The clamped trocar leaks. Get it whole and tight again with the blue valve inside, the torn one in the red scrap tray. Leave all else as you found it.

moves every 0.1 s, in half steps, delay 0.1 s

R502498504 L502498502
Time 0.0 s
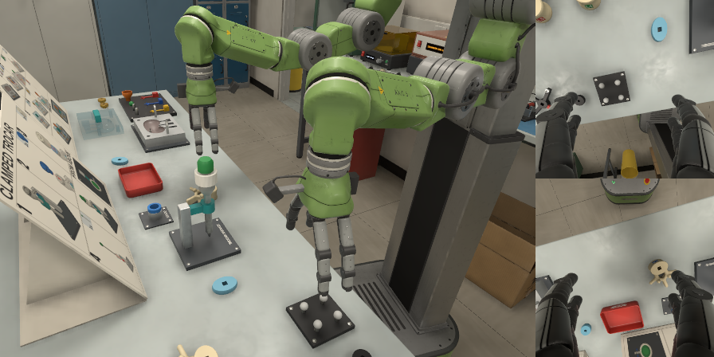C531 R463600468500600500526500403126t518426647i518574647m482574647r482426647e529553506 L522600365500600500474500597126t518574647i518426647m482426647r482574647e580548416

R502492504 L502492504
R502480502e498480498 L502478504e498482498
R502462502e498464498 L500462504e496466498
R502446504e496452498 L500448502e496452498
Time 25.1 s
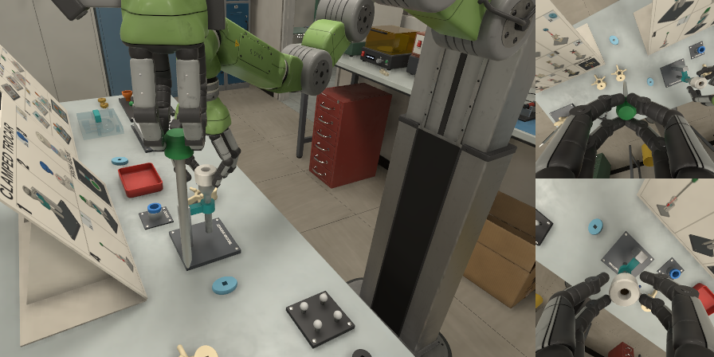C531 R473589405500600500405500530041t518471646i518529647m482528646r482472646e522553459 L478540339500600500494500600001t519510645i518493645m482495645r482506646e543500376

Rt500511500i500488500m500489500r500511500
Rt500511500i500488500m500489500r500511500
Rt500502499i500496499m500497499r500504499
Rt500511495i500484493m500484494r500516493
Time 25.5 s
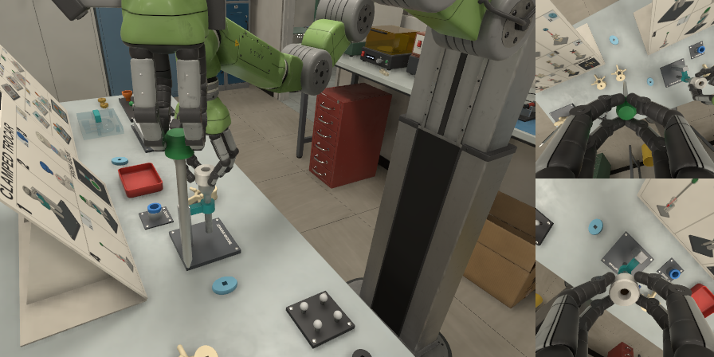C531 R473589405500600500405500530023t518480647i518519647m482520647r482479647e522553459 L478540339500600500494500600001t519510645i518493645m482495645r482506646e543500376

Rt500521490i500470484m500470485r500530485
Rt500527487i500463479m500463480r500537480
R502496504500496500500r500536480
R502496504500462500500
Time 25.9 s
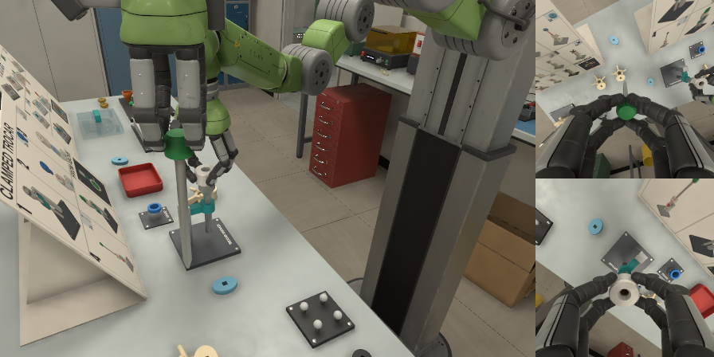C531 R473589405500600500405500530017t519483645i518516645m482517645r482482645e522553459 L478540339500600500494500600001t519510645i518493645m482495645r482506646e543500376

R502496504500420500500m500466481
R502494504500392500500
R502494504500384500500
R502496504498384500500
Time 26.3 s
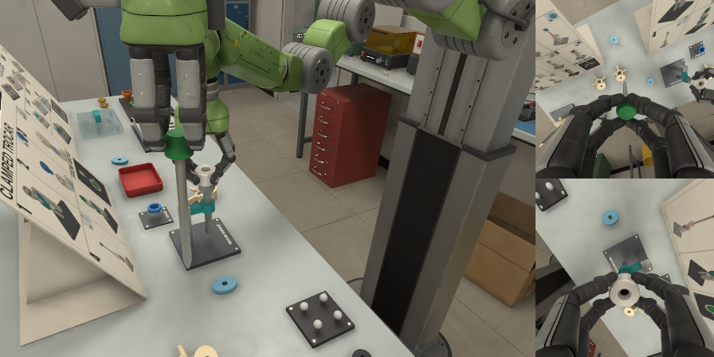C531 R473589405500600500404500474017t519484645i518517645m482517645r482482645e523552459 L478540339500600500494500600001t519510645i518493645m482495645r482506646e543500376

R502494504498384500500
R502494504500382500500
R500496502500384502500
R500496504500384500500
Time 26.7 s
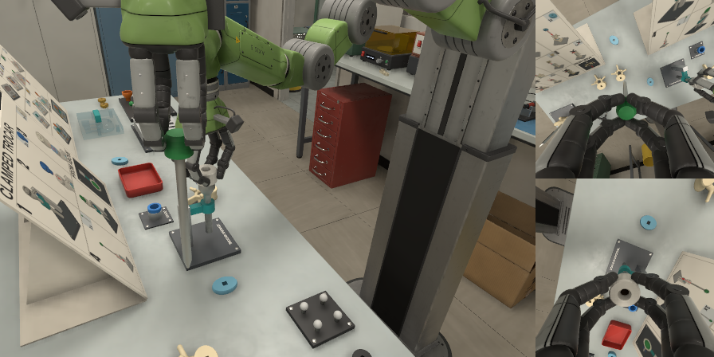C531 R473589405500600500454500411017t520484645i518517645m482517645r482483645e523550460 L478540339500600500494500600001t519510645i518493645m482495645r482506646e543500376

R500494504500384500500
R500496502500384500500
R500496504500384502500
R500494504500384502500
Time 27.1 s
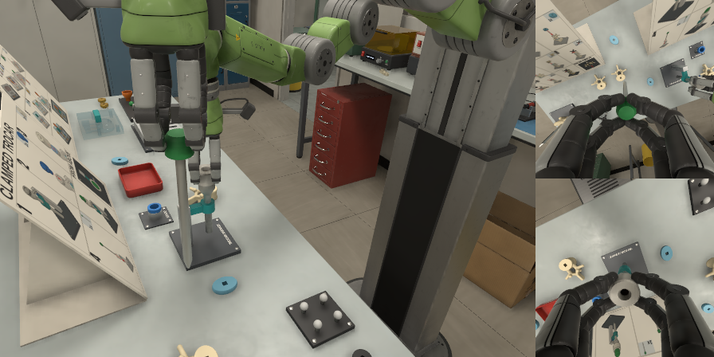C531 R474589405500600500543500410017t520484645i518517645m482517645r482483645e524547461 L478540339500600500494500600001t519509645i518493645m482495645r482506646e543500376

R500496502500384500500
R500496502500384500500
R500494504500382500500
R500494502500382502500
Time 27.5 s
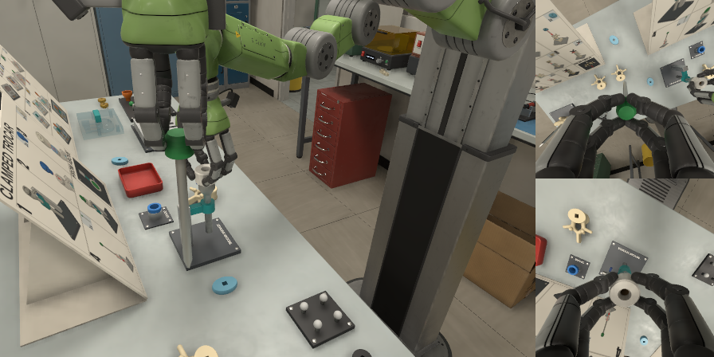C531 R474589405500600500592500461017t520484645i518517645m482517645r482483645e524544461 L478540339500600500494500600001t519510645i518493645m482495645r482506646e543500376

R500496502500384502500t498523488i501465480m501466481r501534481
R500494502500384500500
R500494502500384500500
R500496502500382500500
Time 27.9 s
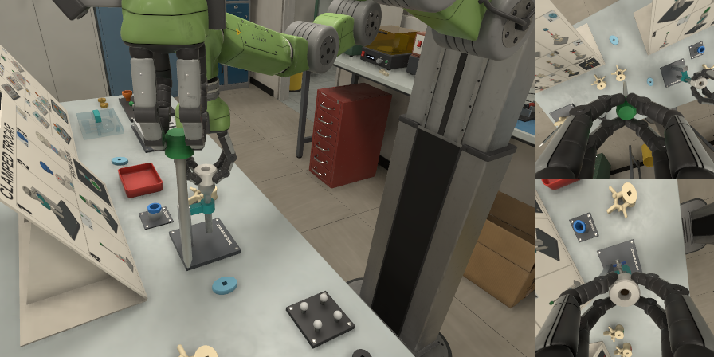C531 R473589405500600500591499541017t519484645i518517645m482517645r482483645e524540461 L478540339500600500494500600001t519510645i518493645m482495645r482506646e543500376

R502496502498382502500
R502494502500384500500
R500494502500384500500i501465480m501465480r501534481
R500494502500384500500
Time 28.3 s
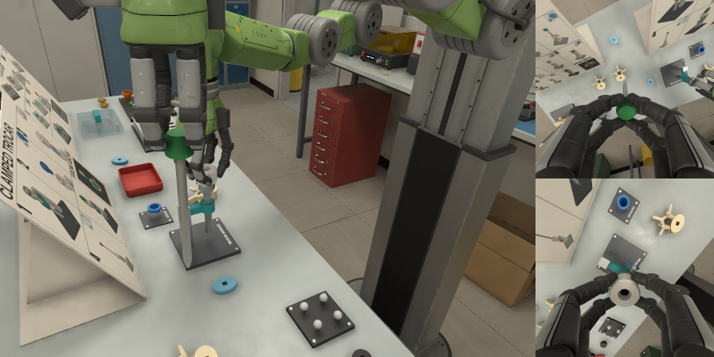C531 R473589405500600500522499598017t519484645i518517645m482517645r482483645e525537462 L478540339500600500494500600001t519509645i518493645m482495645r482506646e543500376

R502494504498384502500
R502492502498384500500i501465480m501465480r501535481
R502492502500384500500i501465480m501466480r501535481
R502492502500384500500i501465480m501465480r501535481
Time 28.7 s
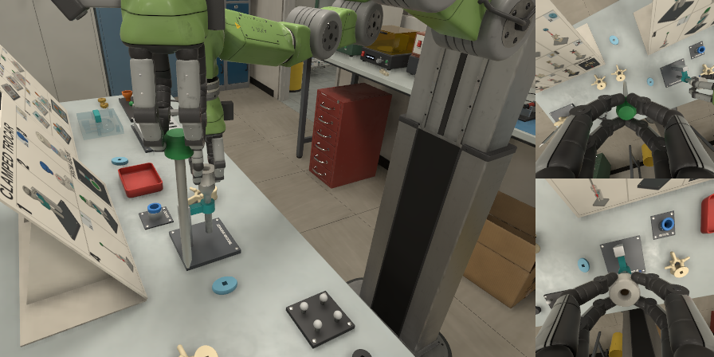C531 R473589405500600500452500588017t519484645i518517645m482517645r482483645e525533462 L478540339500600500494500600001t519510645i518493645m482495645r482506646e543500376

R502490504500384500500i501465480m501465480r501535481
R502490504500404500500i501465480m501466480r501535480
R502492504500430500500i501465481m501466481r501535481
R502500504500448500500i501465481m501466481r501535481
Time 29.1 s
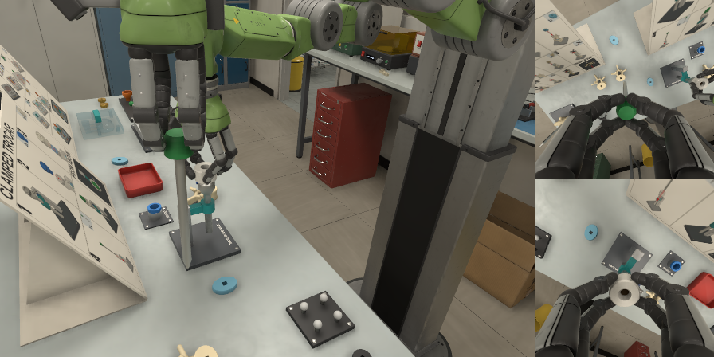C531 R474588405500600500404500529017t519484645i518517645m482517645r482483645e526529463 L478540339500600500494500600001t519510645i518493645m482495645r482506646e543500376

R500498502500452500500i501465481m501466481r501534481
R500498502500456500500i501465480m501466480r501534481
R502500502500472500500i501466480m501466480r501534481
Ri501466480m501466480r501534481
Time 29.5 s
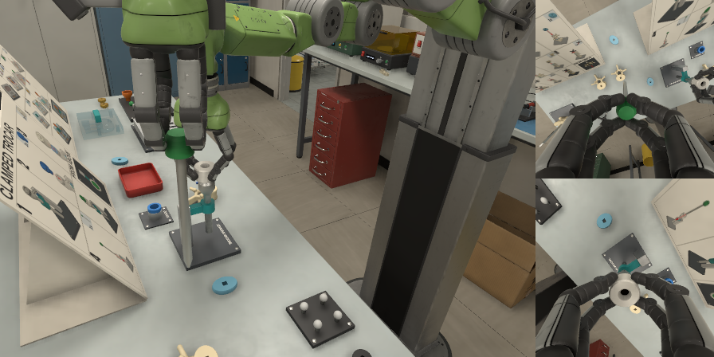C531 R473587405500600500400500501017t519484645i518517645m482517645r482483645e526527463 L478540339500600500494500600001t519510645i518493645m482495645r482506646e542500376

R502498504500498500500i501466480m501466480r501534481
Ri502465481m502466480r502534481
Ri502465481m502466480r502535481
R502496504500502500500i502465481m502466480r502535481
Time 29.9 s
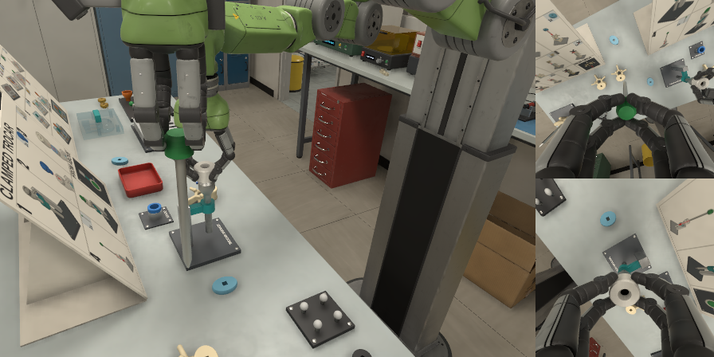C531 R473587405500600500400500499017t519484645i518517645m482517645r482483645e526525463 L478540339500600500494500600001t519510645i518493645m482495645r482506646e543500376

R502482502500512500500i502466481m502466480r502534481
R502468504500522500500i502466481m502466480r502534481
R498464516500532500500i502466481m502466480r502534481
R494472535500538500500i502466481m502466480r502534481
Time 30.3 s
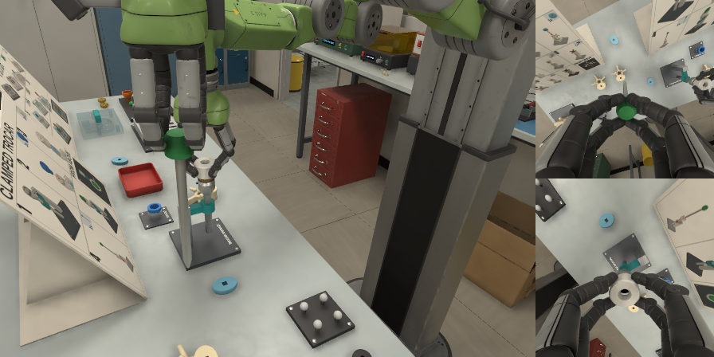C531 R473583405500600500400500509017t519484645i518517645m482517645r482483645e526524463 L478540339500600500494500600001t519510645i518493645m482495645r482506646e543500376

R489490562500540500500i502466481m502466480r502534481
R484506586500540500500i502466481m502466480r502534481
R478516605500540500500i502466481m502466480r502534481
R475520612500540500500i502466481m502466480r502534481
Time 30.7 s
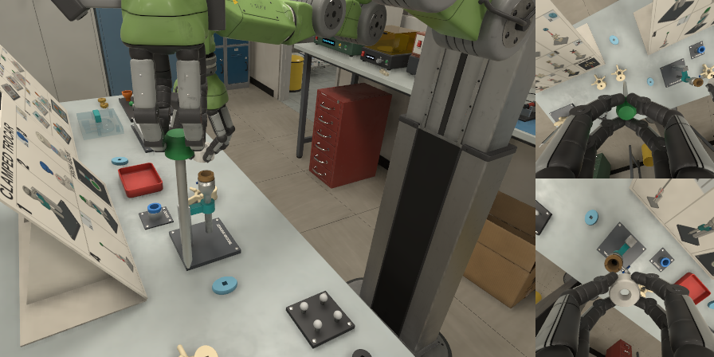C531 R470582418500600500407500537017t519484645i518517645m482517645r482483645e528527473 L478540339500600500494500600001t519510645i518493645m482495645r482506646e543500376

R475524614500540500500i502466481m502466480r502534481
R477528611502540498500i502466481m502466480r502534481
R477534611502540500500i502466481m502466480r502534481
R476538608502540500500i502466481m502466480r502534481
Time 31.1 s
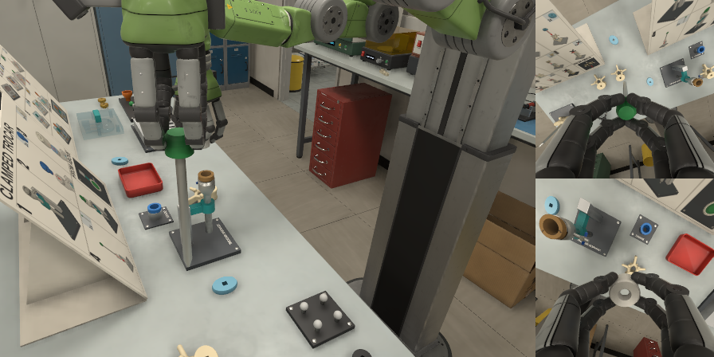C531 R465587441500600499421501562017t519484645i518517645m482517645r482483645e531531483 L478540339500600500494500600001t519510645i518493645m482495645r482506646e542500376

R478548605502540500500i502466481m502466480r502534481
R479556599502540500500i502466481m502466480r502534481
R483568593502540500500i502466481m502466480r502534481
R483578581500540502500i502466481m502466480r502534481
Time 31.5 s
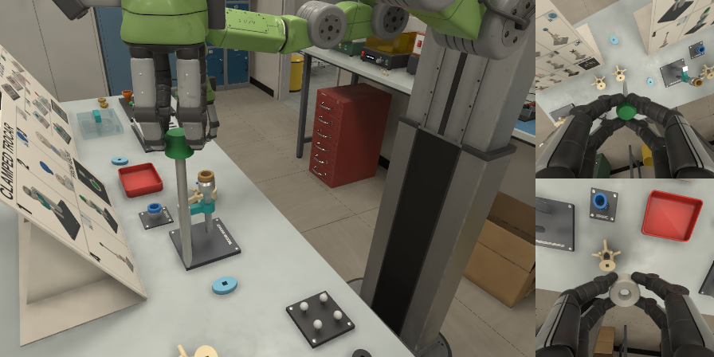C531 R460598462501600500442501581017t519484645i518517645m482517645r482483645e533537490 L478540339500600500494500600001t519509645i518493645m482495645r482506646e542500376

R487592562500540502500i502466481m502465480r502534481
R493600543502540502500i502466481m502465480r502534481
R499592522502536502500i502466481m502465480r502534481
R501576506500530502500i502466481m502466480r502534481
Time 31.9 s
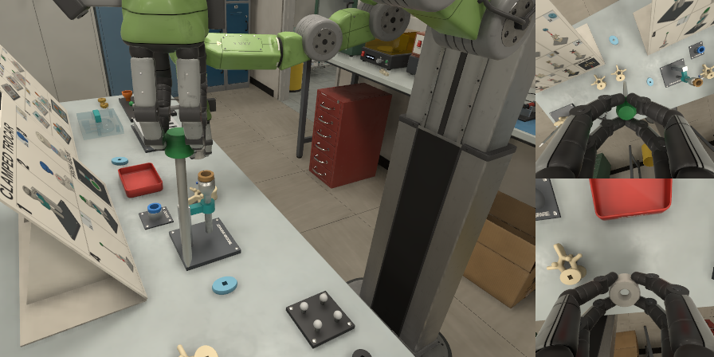C531 R458617474501600500467500594017t519484645i518517645m482517645r482483645e532546493 L478540339500600500494500600001t519510645i518493645m482495645r482506646e542500376

R500552500500520502500i502466481m502465480r502534481
R502530498500510502500i502466481m502465480r502534481
R502512500i502466481m502465480r502534481
Ri502466481m502465480r502534481
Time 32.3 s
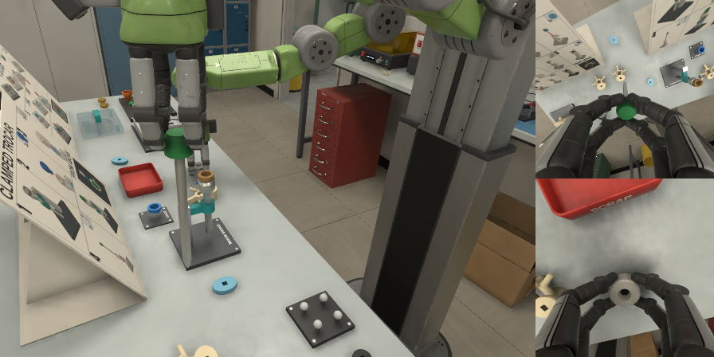C531 R457627474501600500479500598017t519484645i518517645m482517645r482483645e531549492 L478540339500600500494500600001t519510645i518493645m482495645r482506646e542500376

Ri502466481m502465480r502534481
Ri502466481m502465480r502534481
Ri502466481m502465480r502534481
Ri502466481m502465480r502534481
R502500498i502466481m502465480r502534481
Ri502466481m502465480r502534481
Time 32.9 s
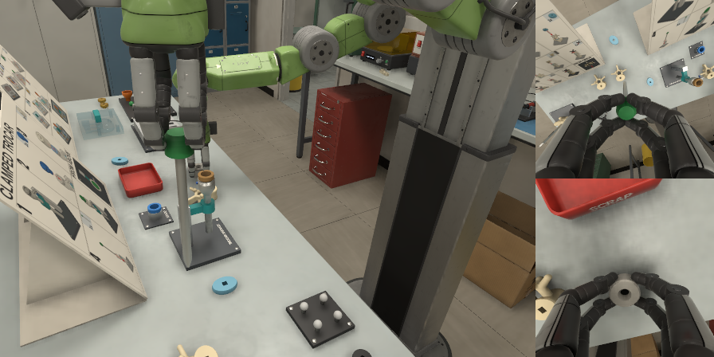C531 R457627474500600500479500598017t519484645i518517645m482517645r482483645e531549492 L478540339500600500494500600001t519510645i518493645m482495645r482506646e542500376

Ri502466481m502465480r502534481
Ri502466481m502465480r502534481
Ri502466481m502465480r502534481
Ri503466481m502465480r502534481
Rt499512495i501481493m501481492r501519493
Rt500499500i500499500m500499500r500501500
Ri500501500m500501500r500499500
Rt500499500i500501500m500501500r500499500
Rt500499500i500501500m500501500r500499500
Rt500498500i500502500m500502500r500498500
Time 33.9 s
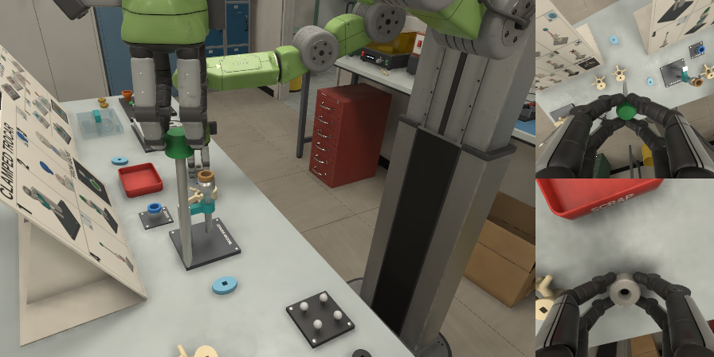C531 R457627474500600500479500598022t519481645i518519646m482520645r482480646e531549492 L478540339500600500494500600001t519510645i518493645m482495645r482506646e542500376

Rt500492500i500508500m500508500r500492500
Rt499490501i500510501m500510501r500490501
Rm500508501
Rt499497501i500503501m500503501r500497501
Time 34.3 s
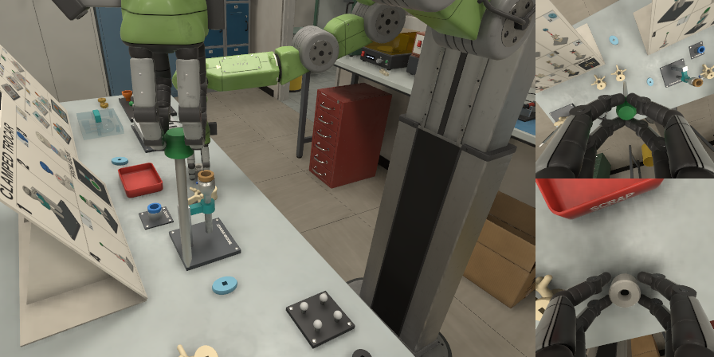C531 R457628474500600500479500598042t518471646i518529647m482529646r482471646e531549492 L478540339500600500494500600001t519510645i518493645m482495645r482506646e542500376

hold
R502496502r500501500
R502486502
R502470500
R502446498
